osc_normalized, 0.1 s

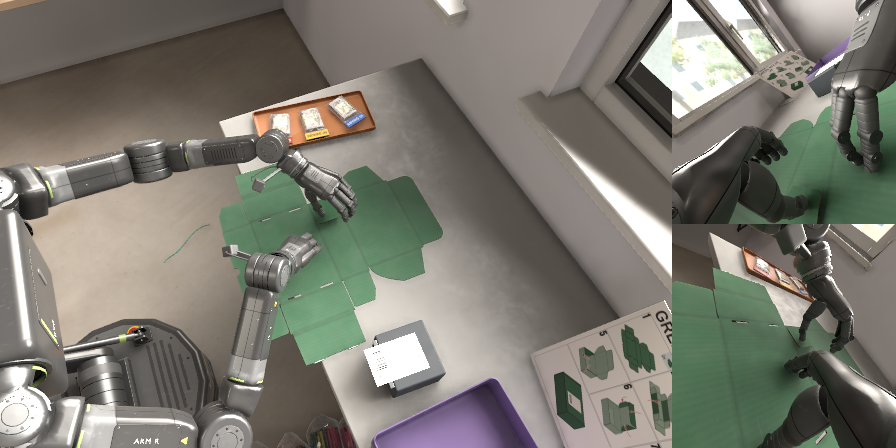R 594 -28 774, 3 2 -100, 74 67 3, 96, tips 16 -14 122, 21 106 124, 3 110 125, -13 107 122, -28 104 102. L 733 48 802, 25 -35 -90, -52 74 -43, 60, tips 21 -9 125, 21 -84 125, 4 -85 125, -12 -86 122, -28 -87 109. Base. Camera 480 -507 1817, 21 45 -87, 92 -40 1

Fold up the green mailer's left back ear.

[0.003, -0.001, -0.002, 0.000, 0.000, 0.000, -0.93, -0.006, 0.007, 0.001, 0.000, 0.000, 0.000, 0.002, -0.006, 0.000, 0.000, 0.000, 0.000, 0.000, 0.000, 0.000, 0.000, 0.040, 0.069, -0.043, -0.030, 0.000, -0.30, -0.006, -0.002, -0.003, 0.000, 0.000, 0.000, 0.000, 0.000, 0.000, 0.000, 0.000, 0.000, 0.000, 0.000, 0.000, 0.000, 0.000, 0.000]
